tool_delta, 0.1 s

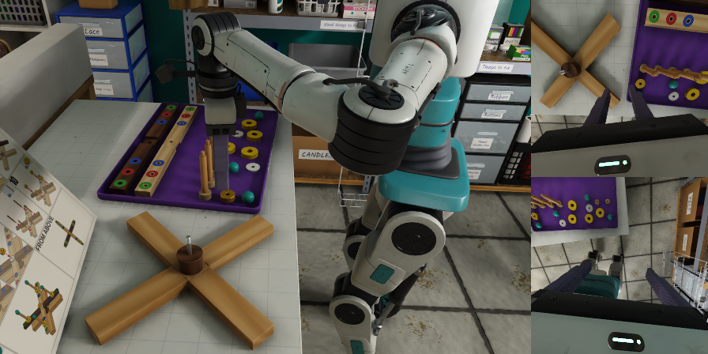R 163 221 1121, 0 100 0, 30 0 96, 128. L -68 452 650, 0 100 -1, -14 1 99, 44. Base. Camera 568, 2 57 82, 100 -3 0

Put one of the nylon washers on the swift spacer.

R500500500500500500500 L478549510499500498501 B500500500
